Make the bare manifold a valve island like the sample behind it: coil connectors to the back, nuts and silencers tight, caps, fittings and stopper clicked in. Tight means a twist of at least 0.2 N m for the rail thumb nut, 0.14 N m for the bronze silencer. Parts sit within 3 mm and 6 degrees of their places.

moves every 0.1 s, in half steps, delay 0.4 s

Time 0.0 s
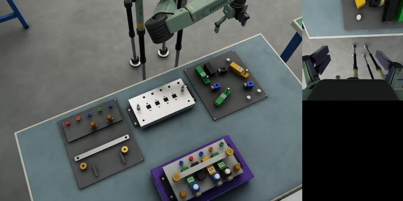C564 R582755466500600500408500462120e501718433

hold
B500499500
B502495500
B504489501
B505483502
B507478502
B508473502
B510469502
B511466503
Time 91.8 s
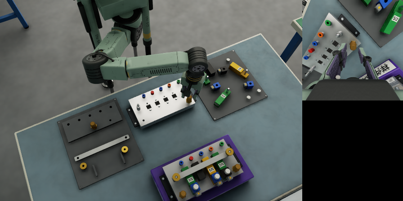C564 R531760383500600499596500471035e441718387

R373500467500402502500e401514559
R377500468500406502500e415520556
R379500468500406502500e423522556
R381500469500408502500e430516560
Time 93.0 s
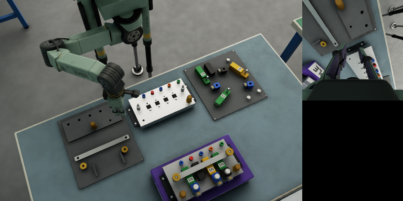C564 R456757363501600500487500599035e392732419

R465540490500456500500e492494525
R486526495499480502500e499488513
R498512499499494502500e502486508
hold
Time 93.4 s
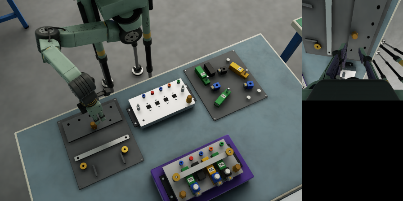C564 R433764358500600500432500573035e386728431

hold
hold
hold
hold
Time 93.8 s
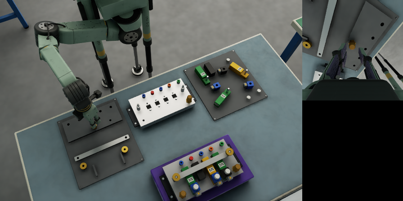C564 R431769357500600500422500562035e386726433

R502510500
R504522499
R502532500
R500534500
R500532500
R500524500
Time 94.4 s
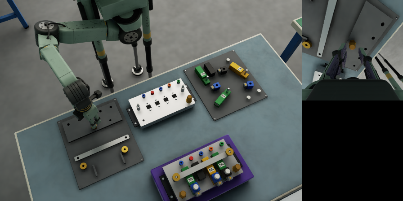C564 R431771357500600500422500563035e386727433

R500514500
R500508500
hold
hold
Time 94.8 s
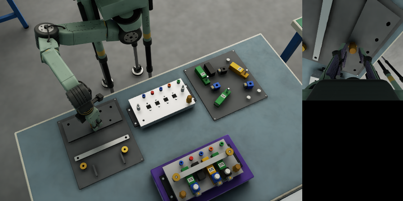C564 R431778357500600500422500563035e385730433

R500500500500500500465
hold
hold
hold
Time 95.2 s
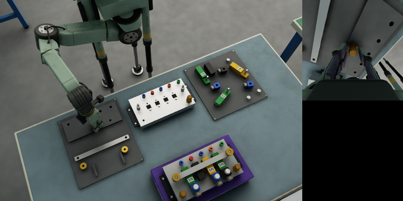C564 R431779357500600500422500563035e385731433

hold
hold
hold
hold
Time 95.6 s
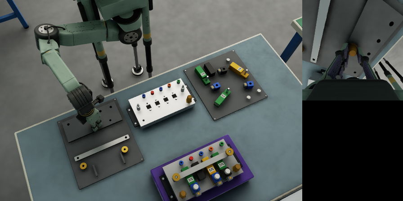C564 R431779357500600500422500563022e385731433

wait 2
R500488500
R500476500
R500462500
R504454501500496498500
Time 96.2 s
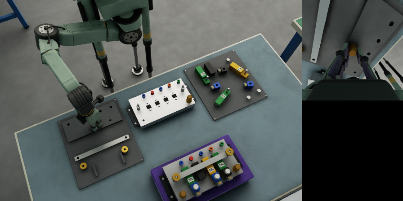C564 R431779357500600500422500563021e385731433

R525454502500476500500
R553460506500452500500
R586472508500430500500
R614482512500412500500
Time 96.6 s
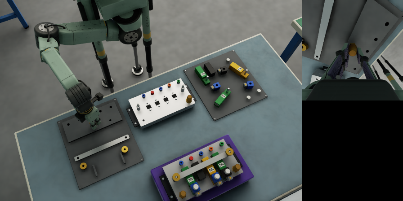C564 R431772357500600500421500562021e386728433

R627494513500406502500e540502429
R627500513500406500500e548504425
R625502513501406498500
R616504513501412498500
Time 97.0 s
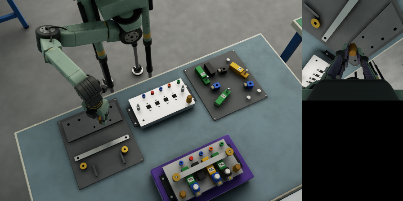C564 R448765358500600499402500518021e390727424

R593512510500430500500
R563520507500450500500
R532518503500472498500
R508512500
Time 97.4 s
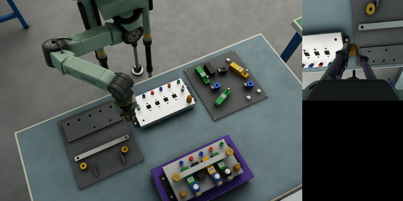C564 R475765361500600500412500452021e401729408

hold
hold
R500500500
hold
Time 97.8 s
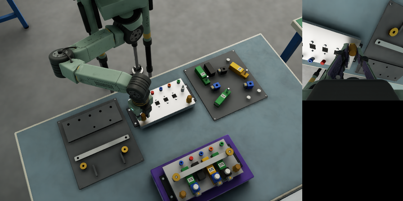C564 R483769362500600500427500432021e406731402

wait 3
R500504498
R500508498
R500510498
R500510500
R500510500
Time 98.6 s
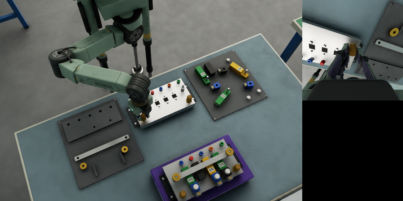C564 R483769362500600500426500432021e406732402

R500508500
hold
R500502500
hold
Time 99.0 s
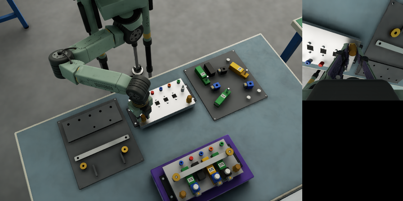C564 R483771362500600500426500432021e405733402

hold
R502502501500548502500
R505502503500596502500e501460514
R505502503500618500500
R504502501500620500500
R506502501500616500500
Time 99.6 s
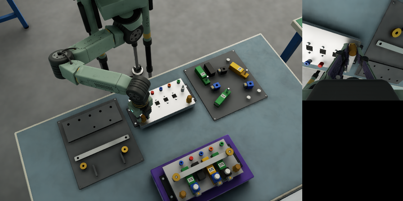C564 R483772362500600500413500451021e405732402

R506502499500618500500e507478504
R504502499500618500500
R503502497500618500500e503498497
R503502497500616500500e505502495
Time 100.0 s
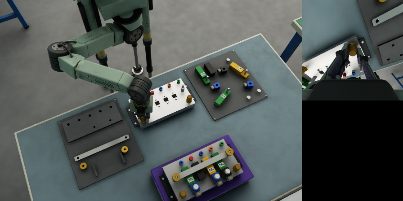C564 R485772362500600500403500525021e406722406

R501502496500616500500e502508493
R501502496500616500500e503500497
R499502496500618500500e503504495
R499502496500620500500e502498500
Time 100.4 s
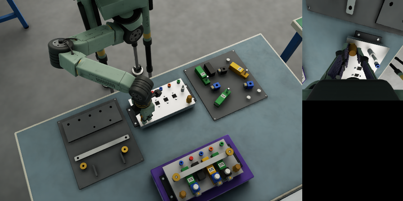C564 R486772361500600500466500594021e407721406

R497502497500616500500e501502498
R495502497500618500500e500506498
R496502499500618500500e498504500
R496502499500618500500e498502500
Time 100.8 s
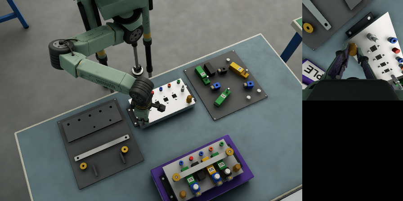C564 R486772360500600500540500592021e408721405

R494502501500618500500e499500502
R494502501500616500500e497500503
R495502503500618500500e497500503
R495502503500618500500e497500503
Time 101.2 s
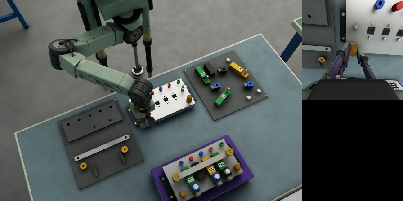C564 R485772359500600500596500528021e407721405

R495502505502618500500e497500505
R497502505500616500500e497498505
R498502507500616500500e495498505
R499502506500618500500
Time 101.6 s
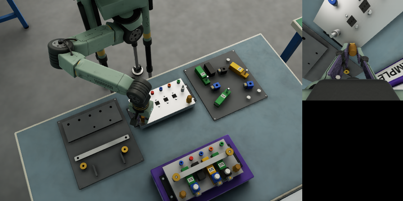C564 R483772359500600500583500445021e407721406

R499502506500610500500e504468517
R501502504500568500500
R500500502500526500500
hold
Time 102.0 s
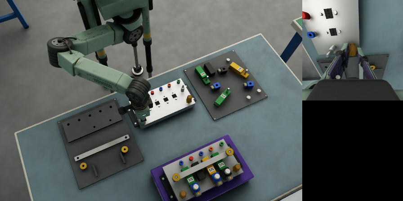C564 R483772360500600500512500401021e406719408

R500500500500500500500
R500502500500500500510
hold
hold
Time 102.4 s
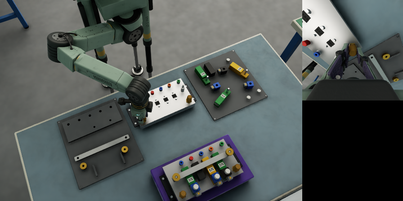C564 R483772361500600500482500402021e407716410

hold
R502498500500492500500
R506498499500450500500
R510498498500406500500
R508500498500384500500
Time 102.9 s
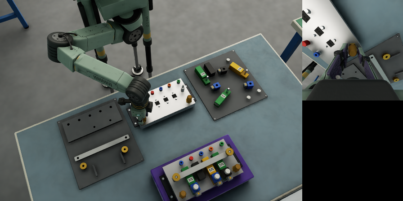C564 R483772361500600500481500402031e407716410

R504500501500378500500
R500500500500380500500e498552476
R500500500500380500500
R502502500500380500500e502514491
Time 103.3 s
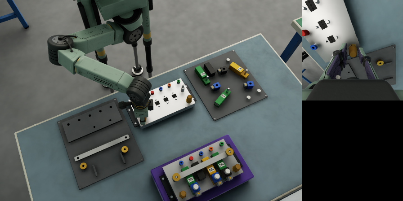C564 R484772361500600500527500404031e407722406

R500502500500380502500e501502498
R499500502500382502500e502492501
R500500500500378500500e498504500
R500500500500378500500e499498502
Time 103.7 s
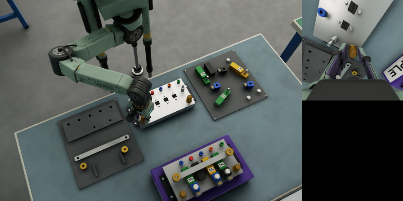C564 R484772361500600500592500461031e406730403

R500500500502378500500e500504498
R500500500502380500500e499496502
R500500500500380500500e498502500
R498500500500378500500e499498502
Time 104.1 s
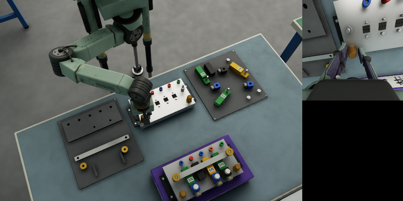C564 R484772361500600500589500546031e406729403

R500500500500378500500e500500500
R500500500500380500500e497494505
R500500500500378500500e500500500
R500500500500382500500e500504498
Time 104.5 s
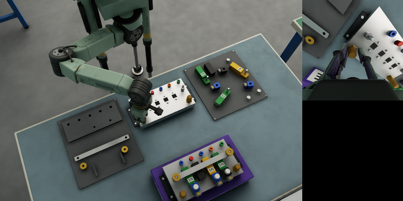C564 R484772361500600500519500598031e406729403

R500500500502382500500e500504498
R500500500500378500500e500500500
R500500500500378500500e499498502
R500500498500378500500e500496502
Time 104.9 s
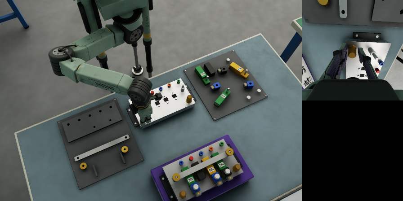C564 R484772361500600500436500577031e406730403

R500500498500378500500e502498500
R500500500500380500500
R500500500500390500469
R500502500500430500500
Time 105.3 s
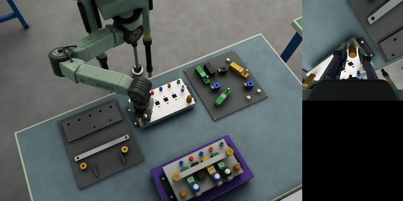C564 R484772361500600500400500499031e406729403

R500500500500472500500
hold
hold
hold
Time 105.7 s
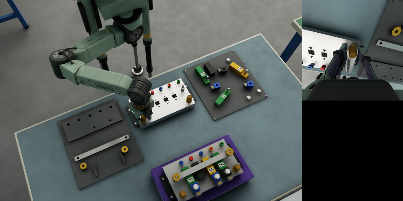C564 R484772361500600500435500424026e406734401

hold
hold
R500500500500550500500e500476508
R500500500500600500500
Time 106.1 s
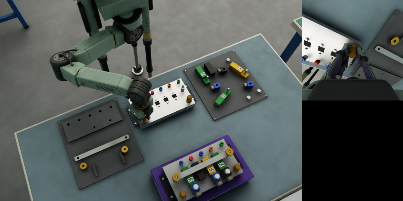C564 R484772361500600500437500422021e406734401

R500500500500618500500
R500500500500620500500
R500500500500622500500e503450522
R500500500500622500500e506458517
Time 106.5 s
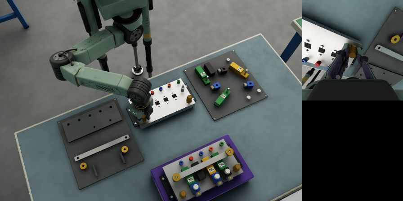C564 R484772361500600500420500440020e406730402

R500500500500618500500e503486505
R500500500500620500500e501502498
R500500500500622500500e502500500
R500500500500624500500e502498500
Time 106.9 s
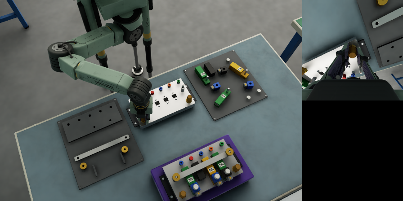C564 R484772361500600500403500524020e407721406

R500500500500622500500e502494501
R500500500500620500500e501506496
R500500500500618500500e502498500
R500500500500622500500e502498500
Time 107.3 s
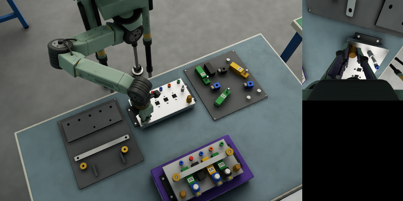C564 R484772361500600500457500590020e407721406

R499500502500624500500e500496502
R500500502500622500500e500506498
R500500502500620500500e501506496
R500500502500620500500e501502498
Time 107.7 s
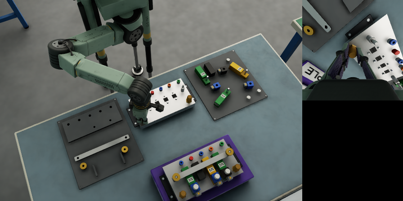C564 R484772361500600500543500590020e407721406

R500500502500622500500e499496502
R500500502502622500500e500496502
R500500502502620500500e500504498
R500500502500620500500e500500500
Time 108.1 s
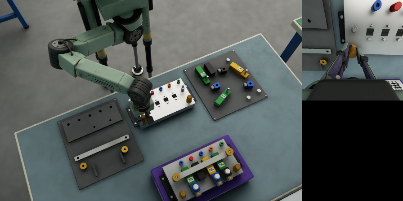C564 R484772361500600500597500524020e407721406

R500500502500622500500e500500500
R500500502500622500500e501492504
R500500502500618500500
R500500502500614500500e501488506
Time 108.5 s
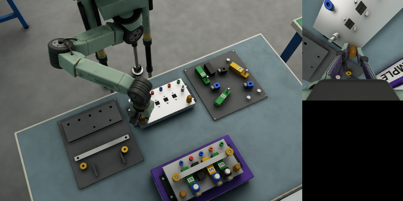C564 R484772360500600500580500440020e407721406

R500500502500572500500e499508496
R500500502500528500500
hold
hold
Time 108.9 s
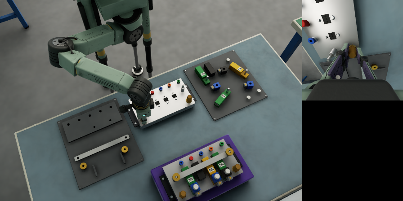C564 R484772361500600500504500400020e407718407

R500500502500498500510
hold
hold
R500500500500500500500
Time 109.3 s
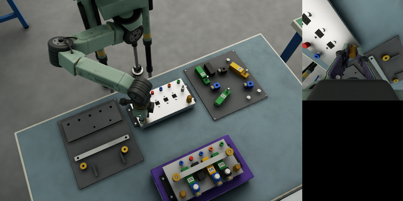C564 R484772361500600500481500402020e407719407

R500500498500492500500
R502500500500450500500
R502500500500406500500
R500500500500382500500e495550479
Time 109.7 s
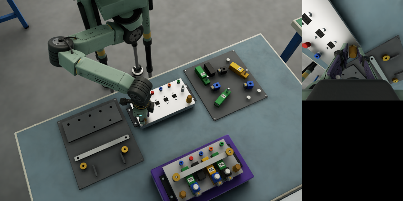C564 R484772361500600500482500402031e407719407

R500500500500380500500
R500500500500380500500e501530487
R500500500500378500500e501510496
R500500500500378500500e502498500
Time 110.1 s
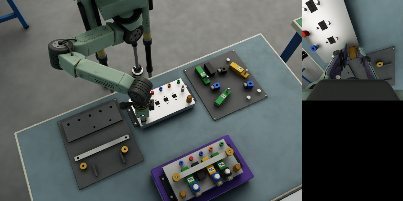C564 R484772361500600500528500404031e406726404

R500500500500378500500e499496502
R500500500500382500500e502498500
R500500500500378500500e500500500
R500500502500376500500e501508496
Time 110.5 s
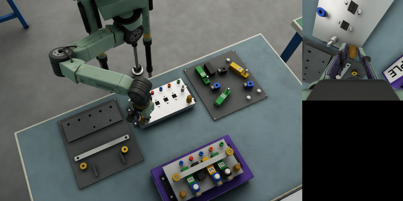C564 R484772361500600500593500462031e406729403

R500500502500380500500e500500500
R500500500500378500500e500502500
R498500500500378500500e502494501
R500500500500376500500e500500500
